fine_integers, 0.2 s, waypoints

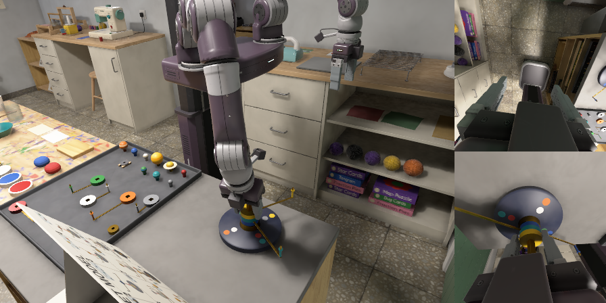R 395 -372 77, -9 31 -95, -96 -27 0, 47. L 396 118 283, 0 0 -100, 0 -100 0, 94. Base. Camera 784 -838 621, -60 62 -51, 74 67 -6
39491,-37157,7746,-23273,17618,3854,4724,39644,11797,28255,-31400,1,34,9400,0,0,0

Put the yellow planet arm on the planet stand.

39443,-37205,7729,-23266,17614,3854,5825,39656,11839,28252,-31412,0,16,9400,1,0,-2
